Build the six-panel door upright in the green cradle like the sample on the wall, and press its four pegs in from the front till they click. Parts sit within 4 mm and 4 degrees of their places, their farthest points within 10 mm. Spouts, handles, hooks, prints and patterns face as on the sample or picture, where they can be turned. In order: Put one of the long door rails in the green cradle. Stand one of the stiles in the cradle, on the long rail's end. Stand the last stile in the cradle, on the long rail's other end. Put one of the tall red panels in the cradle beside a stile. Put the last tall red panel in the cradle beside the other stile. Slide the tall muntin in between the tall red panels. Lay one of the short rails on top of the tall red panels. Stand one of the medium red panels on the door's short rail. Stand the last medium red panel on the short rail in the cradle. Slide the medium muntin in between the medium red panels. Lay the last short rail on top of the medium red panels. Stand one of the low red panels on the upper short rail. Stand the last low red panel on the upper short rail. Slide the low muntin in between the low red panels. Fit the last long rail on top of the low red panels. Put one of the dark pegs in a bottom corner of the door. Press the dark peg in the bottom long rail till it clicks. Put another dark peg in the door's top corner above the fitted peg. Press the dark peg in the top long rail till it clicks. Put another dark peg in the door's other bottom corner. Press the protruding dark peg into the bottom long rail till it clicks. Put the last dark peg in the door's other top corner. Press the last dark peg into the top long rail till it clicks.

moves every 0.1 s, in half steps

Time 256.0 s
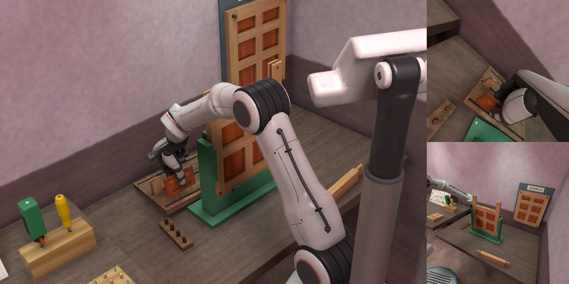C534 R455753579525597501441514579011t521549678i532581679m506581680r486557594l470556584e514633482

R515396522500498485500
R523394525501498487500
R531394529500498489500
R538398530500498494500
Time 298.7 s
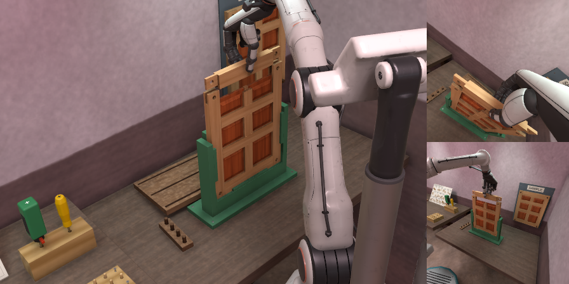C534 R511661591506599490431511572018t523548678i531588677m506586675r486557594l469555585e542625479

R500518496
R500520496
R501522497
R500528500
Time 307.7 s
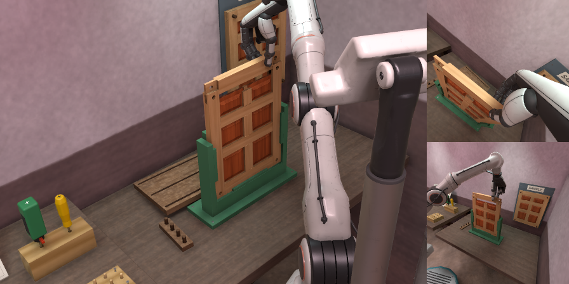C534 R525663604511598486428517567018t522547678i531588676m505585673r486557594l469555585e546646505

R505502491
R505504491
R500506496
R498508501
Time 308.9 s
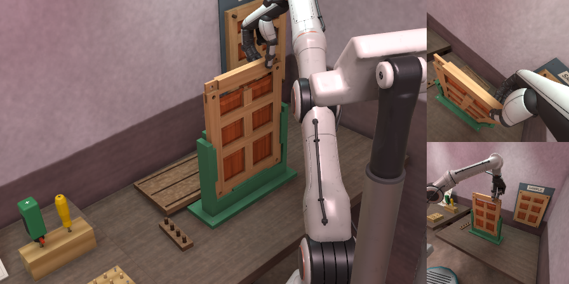C534 R525665604510599486428517567018t522547678i531588676m505585673r486557594l469555585e546642502

Rt500499500i500501500m500501500
R499498496t500499500i500501500
Rt500499500i500502500m500502500
Rt500499499i500502500m500502500
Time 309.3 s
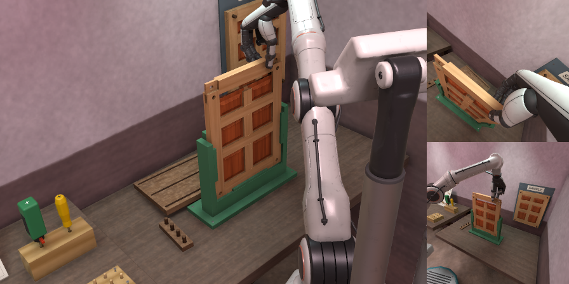C534 R525665604511598486428517567023t522544678i531590676m505587674r486557594l469555585e546643502

Rt500495499i500507501m500507501
Rt500490498i501508501m502509502
Rt500493499i502507501m503508503
Rt500497500i502502501m503504503
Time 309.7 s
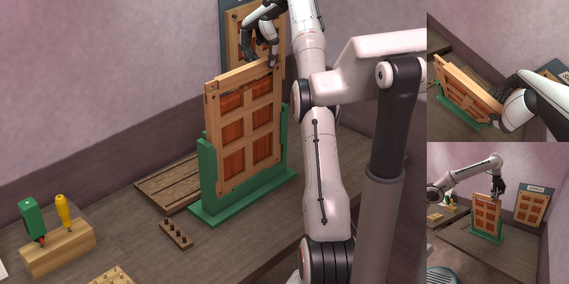C534 R525665604511598486428517567040t522536676i533598677m507596676r486557594l469555585e546642502

Rt500501500i501499501m502500502
R503498497i500497501m501498501
Ri500497500
hold
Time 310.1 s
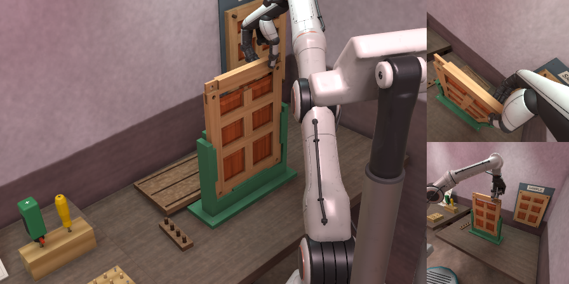C534 R525665604511598486428517567037t522537677i533595678m509595678r486557594l469555585e546642502

hold
R492498490
R482498481501500502500
R469498469501500504500
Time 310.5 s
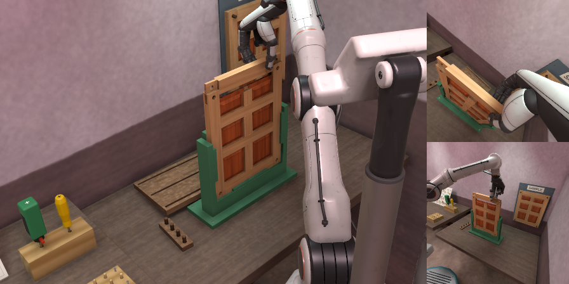C534 R522665601510599486427517567037t522537677i534595678m509595678r486557594l469555585e545639498

R461498461504500505500
R456498459504500505500
R455498457502500506500
R465500464502500506500
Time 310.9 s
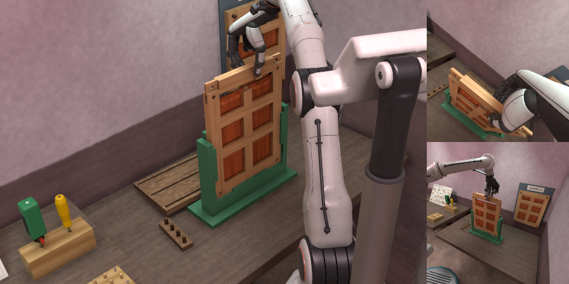C534 R513665593506599488427513567037t522537677i534595678m509595678r486557594l469555585e543628485

R475498475
R488498485
hold
hold
hold
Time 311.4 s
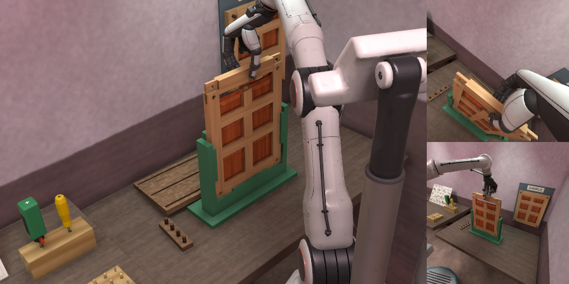C534 R510665591505599488427512567037t522537677i534595678m509595678r486557594l469555585e543625480

Rt501516500i497493500m497490499
Rt502523497i497485496m497485494
Rt503524496i498485495m498485493
Rt504529492i499484495m500485493
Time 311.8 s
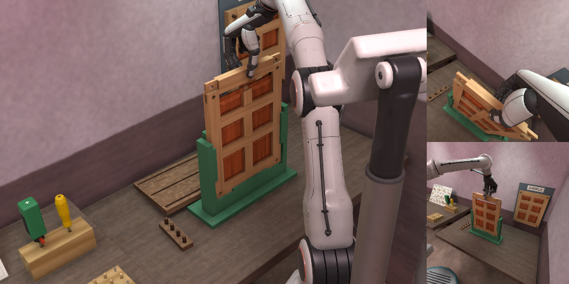C534 R511665591505599488427512567019t523547677i531588677m506586675r486557594l469555585e543625480

Rt503533489i499485494m501486492
Rt503532489m501486492
R499498498i498484494m501485492
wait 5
R497498499
hold
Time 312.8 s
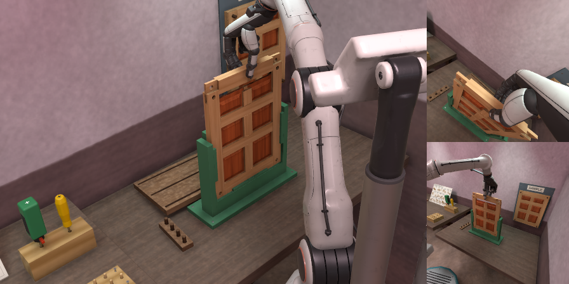C534 R510665591505599488427512567018t523548678i531588676m506585675r486557594l469555585e543626481

hold
R499508498
R499520498501500497500
R499528498
R498532501
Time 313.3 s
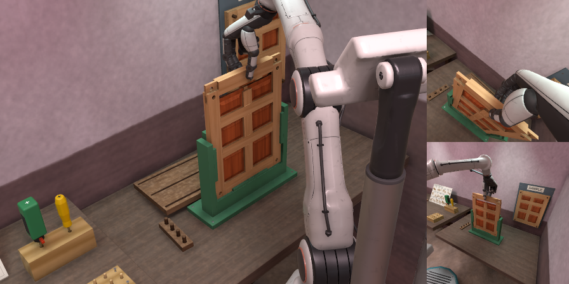C534 R510667591506599489427512567017t523548678i531588676m506585674r486557594l469555585e542625480

R500534500497500497500
R500536500
R500536500
R500530500499500498500
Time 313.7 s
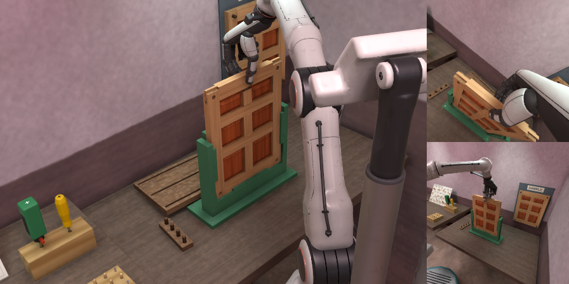C534 R510671591507599488427514567017t523547678i531587676m506584673r486557594l469555585e542625480

R500524500
hold
hold
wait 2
R501522497
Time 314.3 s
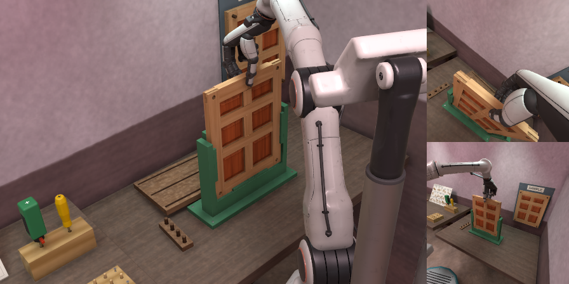C534 R510672591508599488427514567017t523547678i531587676m506584673r486557594l469555585e542625480

R501528497
R500526500
R500526500
hold
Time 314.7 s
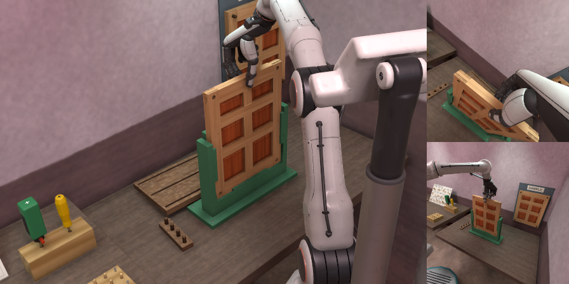C534 R510673591507599488427513567017t524547678i531587675m506583672r486557594l469555585e542625479

hold
R502532499
R502538499
hold
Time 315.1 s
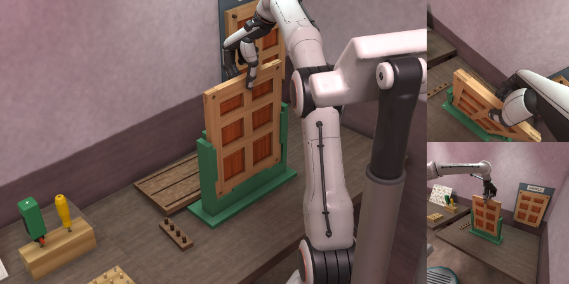C534 R510675591507599488427513567017t524546678i531586675m506583672r486557594l469555585e542624479

hold
R501524497
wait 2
R500520500t500517495i500493498m500494498
R500516500t501500500i500499500m500499500
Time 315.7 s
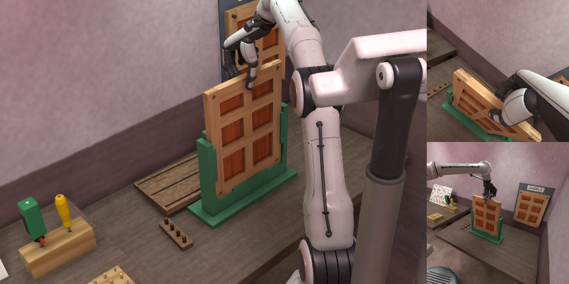C534 R510675591507599489427513567017t524546678i531586675m506583672r486557594l469555585e542624479

R501510497t500499500i500501500m500501500
R501504497497500499500t500499500i500502500m500502500
R501496497t500499499i500502500m500502500
R499490498t500498499i500503500m500503500
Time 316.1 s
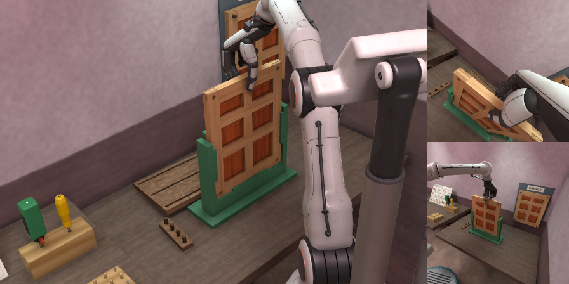C534 R510676591508599487427515567022t525543678i531588675m505585672r486557594l469555585e542625480

R499478496
R500466496i500501500m500501500
R501456497t499499500m500500501
R503454497t498496500i501502502m502503504
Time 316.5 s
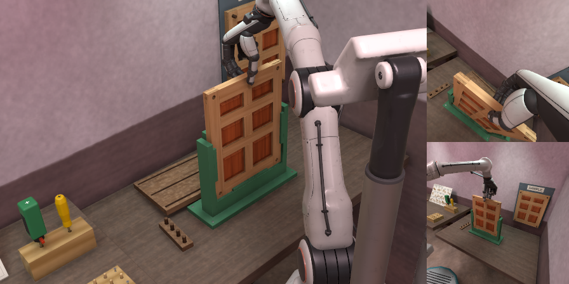C534 R510669591508599487427515567026t525541677i531590676m505587672r486557594l469555585e542626481

R507460491t498497499i502502502m502504504
R516466485t498499500m503504504
R524480478t498501500i502500501m502503502
R527496475t499501500
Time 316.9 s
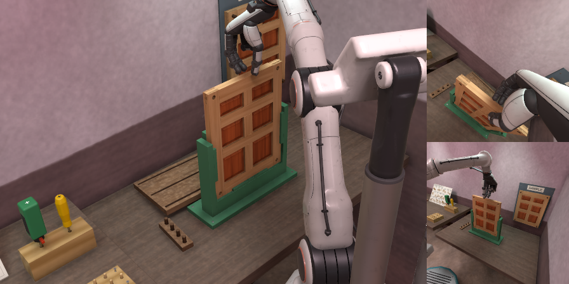C534 R512662589508599487427515567032t522539677i533592678m508591677r486557594l469555585e543625480

R517508483i501500500
R505516491
R499522498i500501500
R499528498m500501501
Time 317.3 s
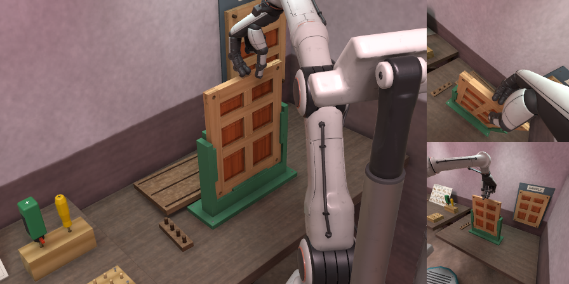C534 R515664587507599488427514567030t522540677i534591677m509591677r486557594l469555585e544623476

R501534497i500503501m500503501
R501538497i500504502m500504502
R504538499i501506502
R504538499i501507503m501506503
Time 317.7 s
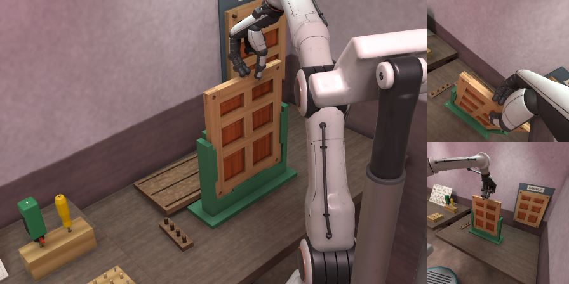C534 R515664587506599490427511567028t522540677i533589676m509590676r486557594l469555585e544622475

Ri502508503m501507503
Ri502509504
R504534499t500504500i501505503m500502503
R504520499t500506500i501500502m500498502
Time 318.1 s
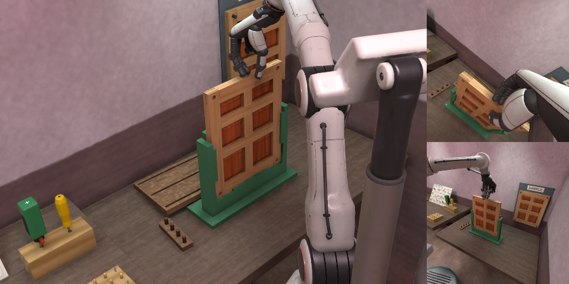C534 R515664587506599490427511567029t522540677i533589677m509590677r486557594l469555585e544622475

R502502499493500494500t500506500i501498501m500497501
R503478497495502493500t499506500i501496500m500495500
R502456493499508496500t500504499i500497499m500498499
R504460483501520497500t501514496i499493498m500493497r500501497l501501497
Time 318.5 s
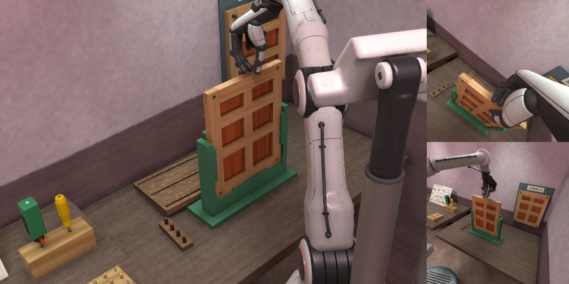C534 R515659586508599488429514569017t521548677i534586678m509586678r486557594l469555585e544624477

R509484475501530497500t500501500i500498500m500498500r500500501l501500500
R515502466501534497500t500505499i499498500m500498500r500500499l501500499
R518510463502534495500t501510497i499495499m499496499r500500497l500501497
R516518459502534495500t500496501i500501501m500501501r500500501l500500501
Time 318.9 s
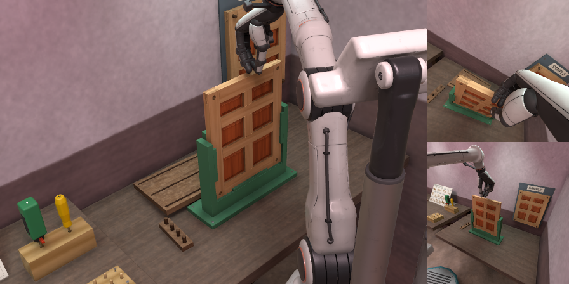C534 R518658581507599487445515583008t522554675i533583677m509583677r486557593l470555584e544618464

R514526458503534497500t499492502r500500502
R514534458503534497500l500500502
R514540460503534497500l500500501
R514548460503536497500
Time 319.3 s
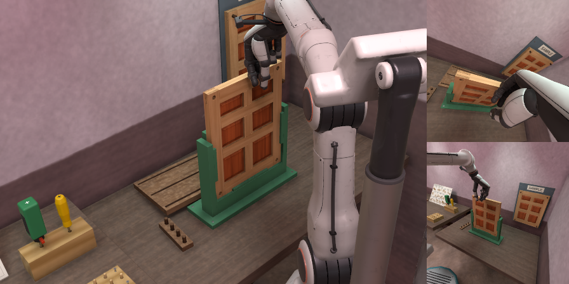C534 R522666571505599487473514595014t521549676i534584678m509584678r486557594l469556584e545614448

R511554461503534497500
R508562465503534497500
R503570469503534497500
R500580472501534497500
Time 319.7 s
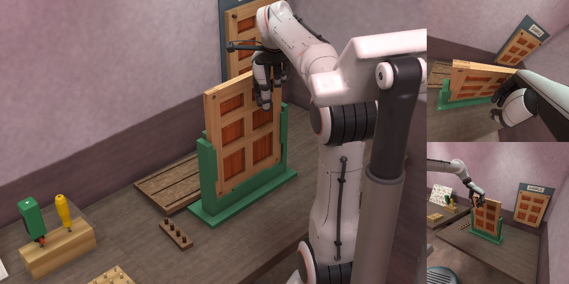C534 R523678565503599488496512599014t521549677i534584678m509584678r486557594l469555585e546614437

R497586475501534497500
R496590478501534497500
R494592479502534499500
R495584481504530499500
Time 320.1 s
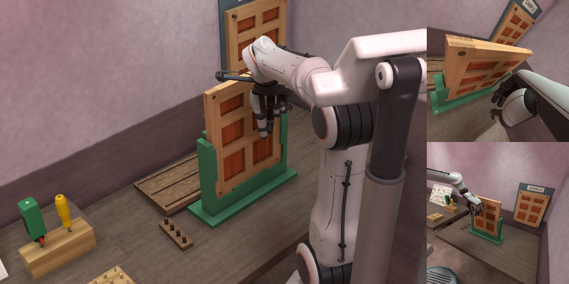C534 R522700559501599488525511596014t521549677i534584678m509584678r486557594l469555585e547614435

R495578481504526499500
R497554486503518501500
R497532493501512502500
R499514496500506500500
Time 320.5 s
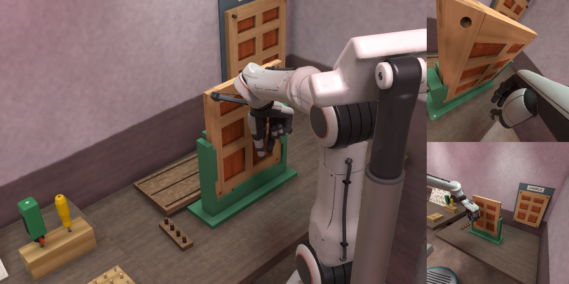C534 R521713556499600490539509591014t521549677i534584678m509584678r486557594l469555585e546614437

hold
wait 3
R502500499
hold
hold
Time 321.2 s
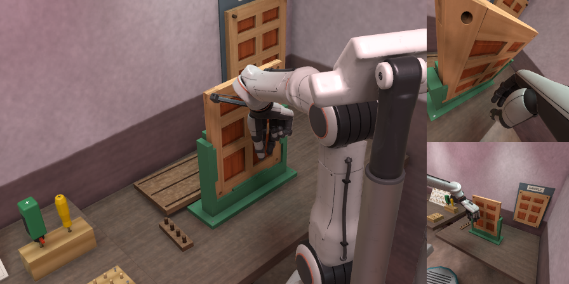C534 R522713556500600490540509591014t521549677i534584678m509584678r486557594l469555585e546614437

R500500500
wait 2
B501503500
B504514500
B507530500
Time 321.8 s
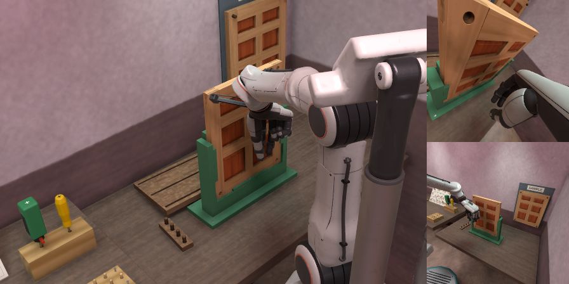C534 R520714555499599490540510591014t521549677i534584678m509584678r486557594l469555585e544614436

B511543500
B513551501
B513553501
B512548500
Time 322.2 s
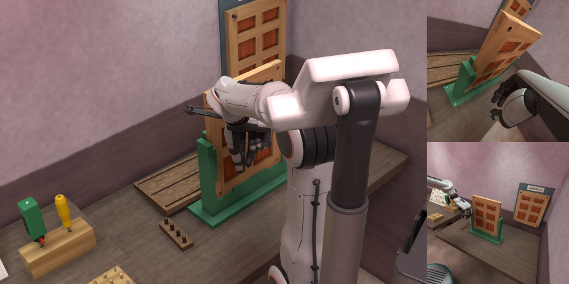C534 R503713540500600490540509591014t521549677i534584678m509584678r486557594l469555585e528614421

B510540500
B507527501
B503512500
hold
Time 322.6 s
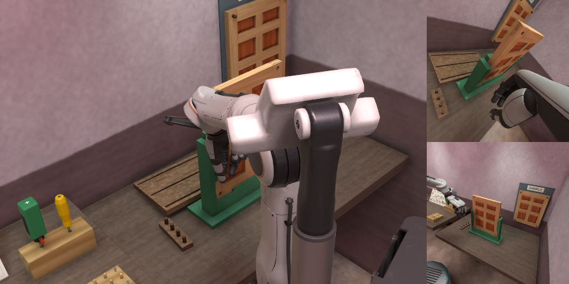C534 R493713531500600491540509591014t521549677i534584678m509584678r486557594l469555585e518614412

hold
hold
hold
R487514501500504500500
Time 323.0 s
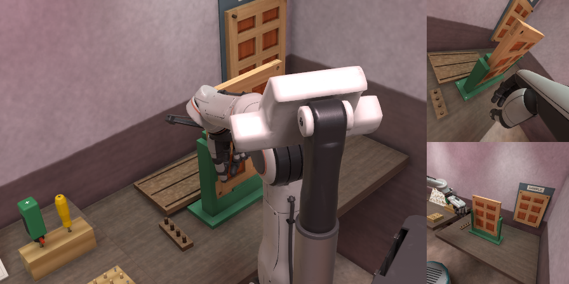C534 R494713532500600490540509591014t521549677i534584678m509584678r486557594l469555585e519614413

R473532502498510501500
R457554504497516499500
R446566504499522498500
R438574505500524500500
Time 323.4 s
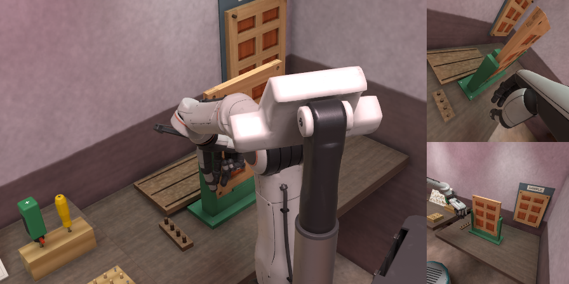C534 R485724532499599489551510586014t521549677i534584678m509584678r486557594l469555585e514614423

R437576503500524500500
R435578499502524499500
R437576497506524500500
R440580494508526499500
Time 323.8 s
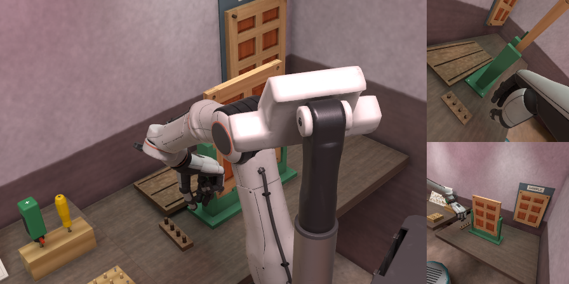C534 R473739533498600490564509576014t521549677i534584678m509584678r486557594l469555585e502619437

R442580495507526497500
R450578494507524497500
R461568494510522498500
R478552494508516499500
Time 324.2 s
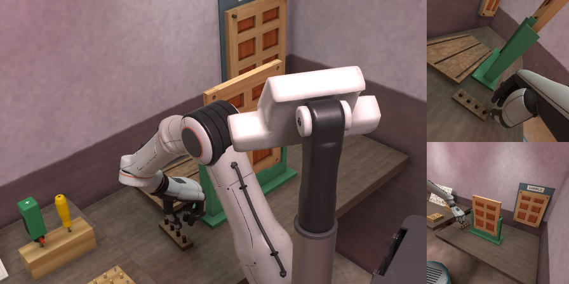C534 R460759532500600498579501561014t521549677i534584678m509584678r486557594l469555585e488627448

R492532497504508500500
R499514498
R502506499
hold
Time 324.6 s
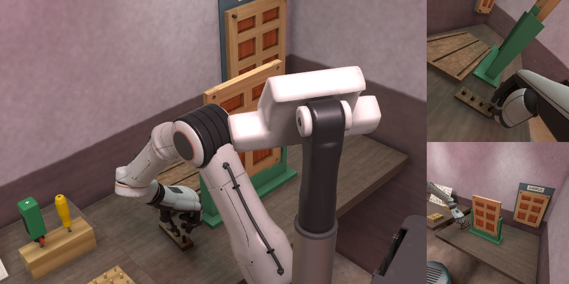C534 R459764531500600500581500558014t521549677i534584678m509584678r486557594l469555585e485630450

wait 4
R501498497
hold
hold
hold
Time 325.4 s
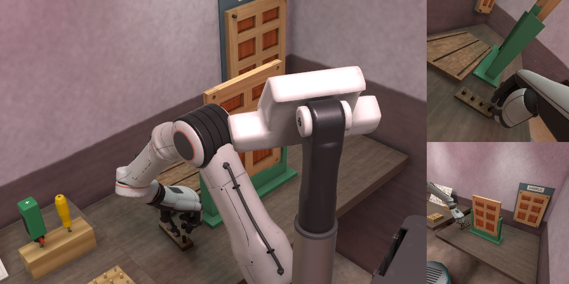C534 R459764531500600500581500558014t521549677i534584678m509584678r486557594l469555585e485630450

R503512497
R507528495500502500500
R505530496
R501524497
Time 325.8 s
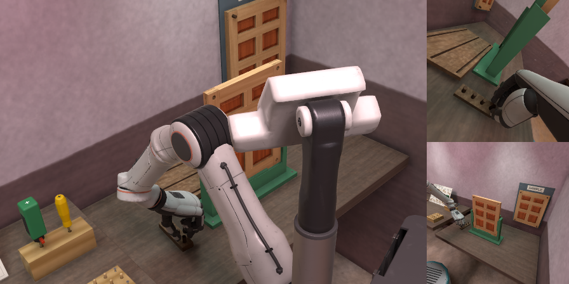C534 R460768531500600499582500558014t521549677i534584678m509584678r486557594l469555585e484631452

hold
R502502499
hold
hold
Rt500503500i500496500m500497500
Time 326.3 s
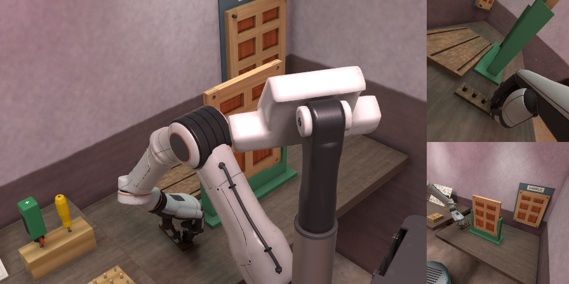C534 R460770531500600500582500558014t521549677i534584678m509584678r486557594l469555585e483632453

Rt500505500i500494500m500495500
Rt500505500i500494500m500495500
Rt500505500i500493500m500494500
Rt500504500i500494500m500495500
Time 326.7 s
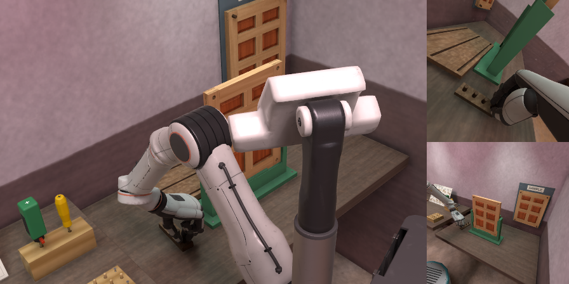C534 R460770531500600500582500558004t521553677i534578679m509579678r486557594l469555585e483632453

Rt500501500i500497499m500499500
Rt500504498i499497498m500499498r500500499l501500499
Rt501508497i499497498m500497498r500500496l501501496
hold
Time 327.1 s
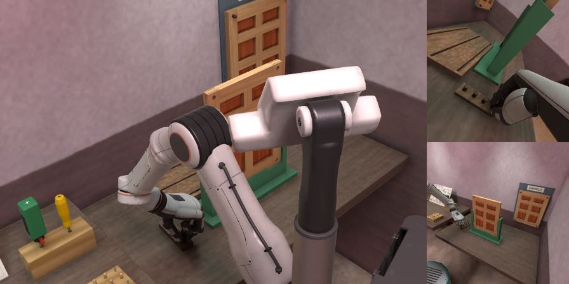C534 R460770531500600500582500558001t521554676i534576678m509578678r486557592l470556583e483632453

Ri499496499r500500496l501501496
Rr500500496l501501496
Rr500500496
Rr500501496l500501497
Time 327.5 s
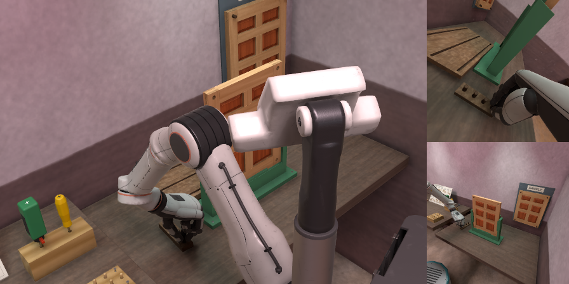C534 R460770531500600500582500558000t521555676i534575678m509577678r486557587l470557578e483632453

R502496499r500501496l500501497
R502482499
R502468499499500503500r500501496l500501497
R506468500497504510500
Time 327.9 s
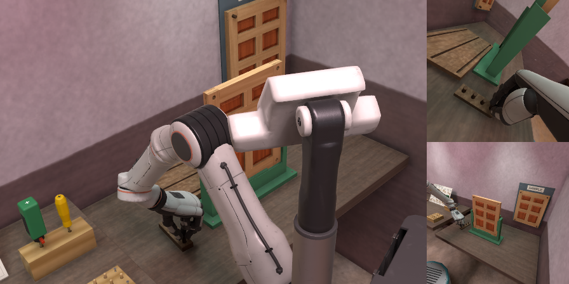C534 R460768531500600499582500558000t521555676i534575678m509577678r486558583l470558575e485630451

R511476502495510519500
R521480505492516529500r499502498l500501498
R528482506492518533500
R533482507493518533500
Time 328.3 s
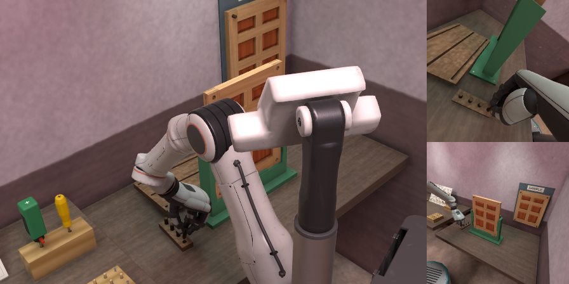C534 R462763531484599496585516550000t521555676i534575678m509577678r486560580l469560573e493626449

R533484507493518533500
R535486508493520533500
R537490507495520532500
R539492506497520531500
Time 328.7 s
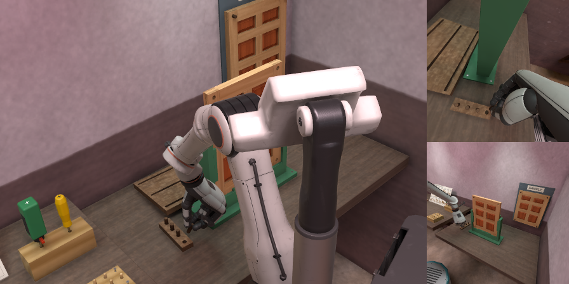C534 R468760533456590496584542534000t521555676i534575678m509577678r486560580l469560572e503622447

R541492506498522533500
R539494506497522531500
R539494506499522530500
R539498506499524530500
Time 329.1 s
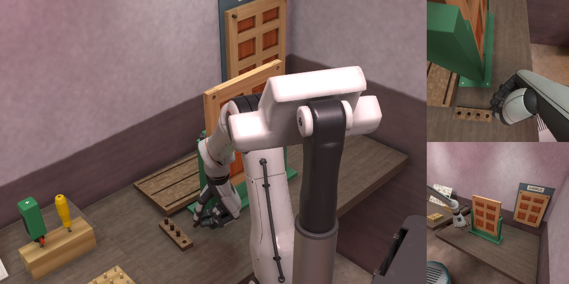C534 R475758536436577504576562520000t521555676i534575678m509577678r486560580l469560572e511620445

R539500506501524530500
R537500507500524528500
R538502509500526528500
R535504508501526530500
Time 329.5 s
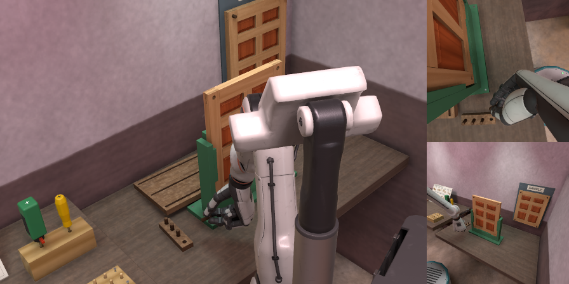C534 R483757538423561518563577507000t521555676i534575678m509577678r486560580l469560572e516620446

R533504508503526529500
R533504508502528527500
R531506509502528527500
R530506510504528526500
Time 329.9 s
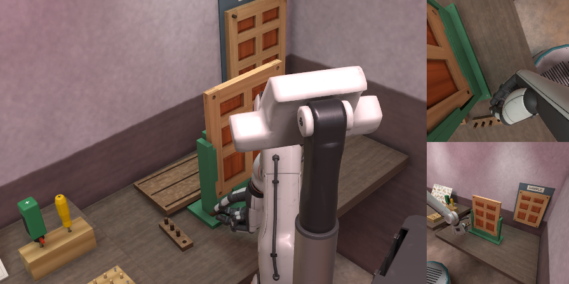C534 R490758542417543535545589497000t521555676i534575678m509577678r486560580l469560572e521621449

R529506512506528526500
R525506514506528526500
R521508515506528526500
R517508517506530526500
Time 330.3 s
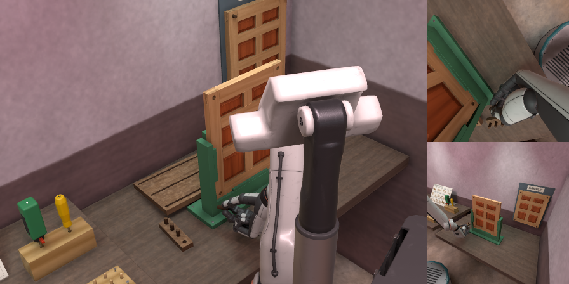C534 R496758546420525554526596493000t521555676i534575678m509577678r486560580l469560572e526624453

R514508518505530524500
R511506522507528523500
R506506521508526520500
R503506514506520515500
